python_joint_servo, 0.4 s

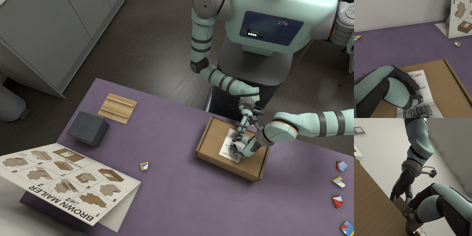R joints 20 6 -58 103 64 79 -124, 453 17 104, 95 -11 -30, 31 4 95, 0, tips 13 34 104, 17 45 105, 4 44 106. L joints 93 51 -90 106 87 -49 118, 499 7 97, -30 -60 -74, -90 -7 42, 8, tips 12 -28 104, 18 -51 105, 4 -47 104. Torso joints 212. Base. Camera 768 -76 850, -36 -19 -91, -34 94 -6
right.servo_j([0.353, 0.097, -1.010, 1.803, 1.113, 1.385, -2.165])
right.gripper.move(0.000)
right.move_thumb(0.013, 0.034, 0.104)
right.move_index(0.017, 0.045, 0.105)
right.move_middle(0.004, 0.044, 0.106)
left.servo_j([1.629, 0.891, -1.571, 1.843, 1.518, -0.853, 2.063])
left.gripper.move(0.008)
left.move_thumb(0.012, -0.028, 0.104)
left.move_index(0.018, -0.051, 0.105)
left.move_middle(0.004, -0.047, 0.104)
torso.move(0.212)
base.move(0.000, 0.000, 0.000)

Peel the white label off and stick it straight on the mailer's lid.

right.servo_j([0.347, 0.094, -1.011, 1.816, 1.112, 1.381, -2.176])
right.gripper.move(0.003)
right.move_thumb(0.013, 0.031, 0.105)
right.move_index(0.017, 0.048, 0.105)
right.move_middle(0.004, 0.047, 0.106)
left.servo_j([1.617, 0.884, -1.575, 1.838, 1.508, -0.847, 2.065])
left.gripper.move(0.014)
left.move_middle(0.002, -0.059, 0.108)
